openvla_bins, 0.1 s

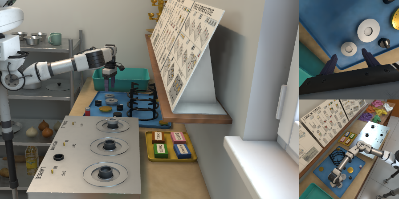R -237 -71 1958, -5 94 32, -30 29 -91, 76. Base. Camera 667, 5 -94 -33

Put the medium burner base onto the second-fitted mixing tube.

128 128 129 128 128 128 176 128 128 128
